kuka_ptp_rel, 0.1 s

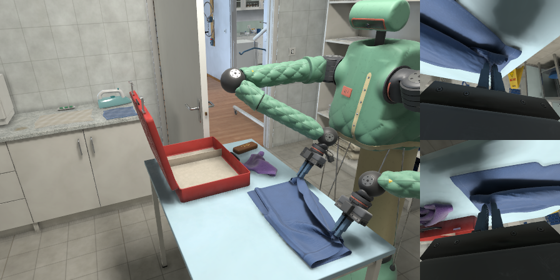R joints 93 7 -131 142 -145 95 -34, 420 22 73, 60 0 -80, 0 100 0, 8. L joints 65 82 -102 140 18 -58 82, 529 375 57, 60 -1 -80, 0 100 -1, 6. Torso joints 725. Base. Camera 1218 1010 808, -31 -86 -41, -93 36 -4

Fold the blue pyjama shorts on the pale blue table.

R: PTP_REL {A1 -1.03, A2 -0.61, A3 -1.05, A4 -0.41, A5 -1.57, A6 0.76, A7 0.90}
R: GRIP(5.1)
L: PTP_REL {A1 0.42, A2 -0.25, A3 -1.51, A4 -0.06, A5 -1.98, A6 -0.02, A7 1.31}
L: GRIP(4.4)
SET_torso({t1 -2.2})
